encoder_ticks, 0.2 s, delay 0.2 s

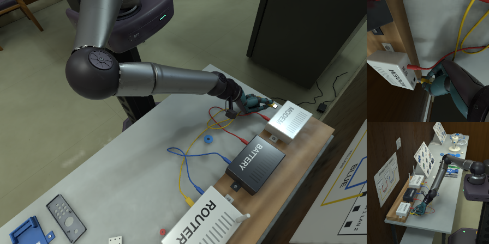R joints 46 100 52 104 1 -20 84, 569 155 63, 73 68 -3, -4 0 -100, 0, tips 17 38 124, 16 58 125, 7 45 62, -11 43 56, -22 42 51. Torso joints 779. Base. Camera 621 -338 621, -38 37 -85, 77 63 -7
2567,3181,2641,3227,2059,1826,3000,0,17,38,124,16,58,125,7,45,62,-11,43,56,-22,42,51,779,0,0,2048

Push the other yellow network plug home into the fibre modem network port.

2565,3183,2641,3219,2061,1832,2999,0,16,51,120,18,44,120,7,45,63,-11,43,55,-21,41,51,779,0,0,2048
